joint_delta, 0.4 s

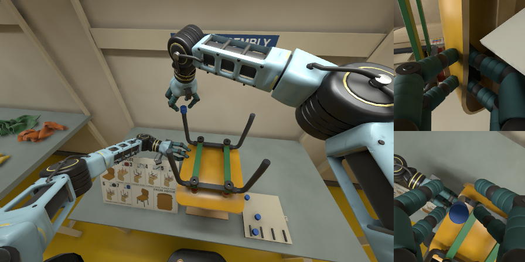R joints 113 -2 -95 62 -81 76 -52, 564 101 1230, 36 18 -91, 46 -89 0, 33, tips 18 -25 131, 19 24 131, -19 25 131, -19 -25 131. L joints 56 36 -82 55 -19 73 61, 512 88 979, -11 -98 -17, 10 16 -98, 1, tips 18 10 130, 19 -7 130, -19 -7 131, -19 11 130. Torso joints 799. Base. Camera 137 9 1502, 71 6 -70, 8 -100 0

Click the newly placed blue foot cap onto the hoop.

R515511514478513524469500t500500500i500500500m500501500r500500500 L503504498507496494504499t500474483i500531480m500534476r499459462 B500500500
